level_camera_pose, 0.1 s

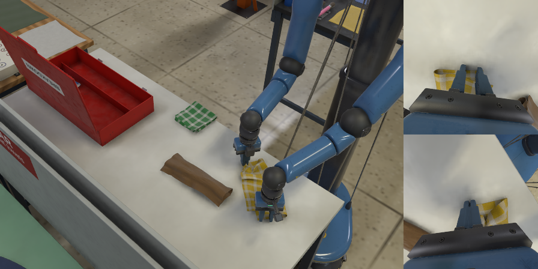R 204 1291 1095, 0 100 -1, 97 1 24, 3. L 262 1291 837, 1 100 0, -100 1 2, 25. Base. Camera 1305, 2 72 69, 100 -3 0
R551823524500600499597501524003 L565823459501600500400501502025 B500500500

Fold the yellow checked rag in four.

R551824524500600500597500523000 L566824459502600500400502502019
